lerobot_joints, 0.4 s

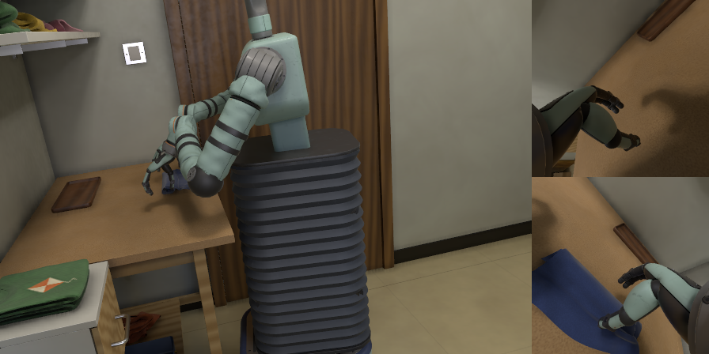R joints 23 60 -41 125 48 -76 74, 418 -230 61, 0 1 -100, 99 17 0, 66, tips 12 0 104, 18 79 106, 3 78 105. L joints 36 18 -55 116 57 -146 141, 395 50 74, 0 0 -100, -94 -35 0, 53, tips 13 -6 104, 18 -72 105, 4 -72 105. Torso joints 272. Base. Camera 61 1430 534, 0 -95 -32, -99 3 -11
{"right_j1.pos": 22.8, "right_j2.pos": 60.0, "right_j3.pos": -40.7, "right_j4.pos": 124.5, "right_j5.pos": 47.6, "right_j6.pos": -76.4, "right_j7.pos": 74.5, "right_grip.pos": 82, "right_thumb_x.pos": 12.2, "right_thumb_y.pos": 0.0, "right_thumb_z.pos": 104.3, "right_index_x.pos": 17.7, "right_index_y.pos": 78.6, "right_index_z.pos": 105.6, "right_middle_x.pos": 3.3, "right_middle_y.pos": 78.4, "right_middle_z.pos": 105.2, "left_j1.pos": 36.0, "left_j2.pos": 18.2, "left_j3.pos": -55.0, "left_j4.pos": 115.7, "left_j5.pos": 56.8, "left_j6.pos": -146.4, "left_j7.pos": 141.0, "left_grip.pos": 66, "left_thumb_x.pos": 12.6, "left_thumb_y.pos": -6.4, "left_thumb_z.pos": 104.3, "left_index_x.pos": 17.7, "left_index_y.pos": -72.3, "left_index_z.pos": 105.2, "left_middle_x.pos": 3.7, "left_middle_y.pos": -72.3, "left_middle_z.pos": 105.3, "t1.pos": 271.5, "forward.pos": 0.0, "left.pos": 0.0, "turn_left.pos": 0.0}

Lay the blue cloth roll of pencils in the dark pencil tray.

{"right_j1.pos": 17.6, "right_j2.pos": 65.3, "right_j3.pos": -38.4, "right_j4.pos": 127.9, "right_j5.pos": 45.5, "right_j6.pos": -75.3, "right_j7.pos": 79.4, "right_grip.pos": 82, "right_thumb_x.pos": 12.3, "right_thumb_y.pos": 0.0, "right_thumb_z.pos": 104.3, "right_index_x.pos": 17.6, "right_index_y.pos": 78.8, "right_index_z.pos": 105.6, "right_middle_x.pos": 3.4, "right_middle_y.pos": 79.1, "right_middle_z.pos": 105.1, "left_j1.pos": 36.0, "left_j2.pos": 18.2, "left_j3.pos": -54.9, "left_j4.pos": 115.7, "left_j5.pos": 56.9, "left_j6.pos": -146.6, "left_j7.pos": 141.0, "left_grip.pos": 67, "left_thumb_x.pos": 12.6, "left_thumb_y.pos": -5.5, "left_thumb_z.pos": 104.2, "left_index_x.pos": 17.6, "left_index_y.pos": -72.2, "left_index_z.pos": 105.2, "left_middle_x.pos": 3.7, "left_middle_y.pos": -72.5, "left_middle_z.pos": 105.3, "t1.pos": 271.2, "forward.pos": 0.0, "left.pos": 0.0, "turn_left.pos": 4.2}
